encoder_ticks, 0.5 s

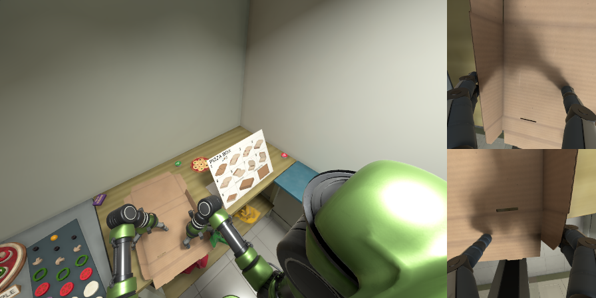R joints -7 -7 114 39 -99 106, 407 -111 889, 0 -2 -100, 1 -100 2, 100, tips 0 -59 145, 12 59 147, -12 58 147. L joints -14 14 90 29 -95 109, 540 81 889, 1 18 -98, 1 -98 -18, 126, tips 0 76 145, 12 -75 146, -12 -74 146. Torso joints 686. Base. Head -33 41. Camera 103 -45 1700, 63 -41 -66, -54 -84 0
1964,1966,3345,2495,925,3251,100,0,-59,145,12,59,147,-12,58,147,1894,2209,3074,2376,965,3286,126,0,76,145,12,-75,146,-12,-74,146,686,0,0,2048,1676,2519

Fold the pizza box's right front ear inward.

1887,1956,3354,2480,971,3309,100,0,-59,145,12,57,147,-12,58,147,1877,2208,3057,2335,970,3292,120,0,73,146,12,-74,147,-12,-75,147,685,0,0,2048,1676,2519
